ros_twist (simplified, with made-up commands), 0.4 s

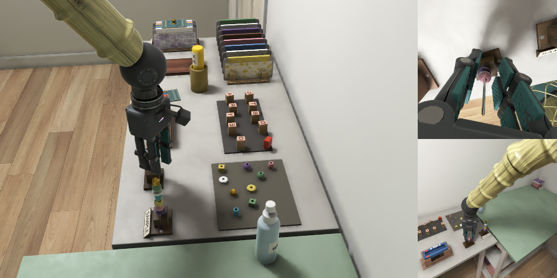R 733 -252 71, -1 1 -100, -96 -26 0, 27. Base. Camera 331 -836 691, 54 56 -63, 70 -71 -2

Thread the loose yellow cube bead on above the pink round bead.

twist: {linear: {x: 0.019, y: -0.010, z: 0.177}, angular: {x: 0.01, y: 0.00, z: 0.33}}
gripper: {position: 0.027}
cmd_vel: {linear: {x: 0.000, y: 0.000}, angular: {z: 0.000}}
